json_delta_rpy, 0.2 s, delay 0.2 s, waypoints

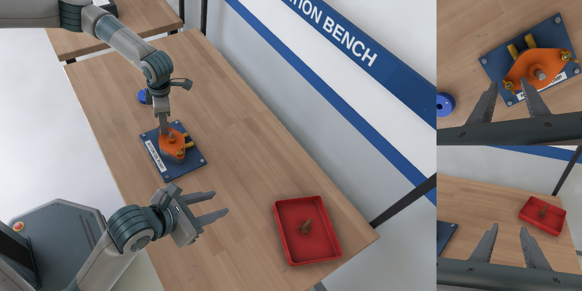R 592 -433 187, 81 6 -58, 8 -100 0, 46. L 613 -53 74, 0 1 -100, -34 -94 -1, 49. Camera 384 -684 910, 35 46 -82, 86 -51 8

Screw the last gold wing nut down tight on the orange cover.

{"right": {"position": {"x": -0.4, "y": 0.4, "z": 0.5}}, "left": {"position": {"x": -0.1, "y": 0.3, "z": -1.8}, "rotation": {"roll": 0.0, "pitch": 0.0, "yaw": 2.5}}}
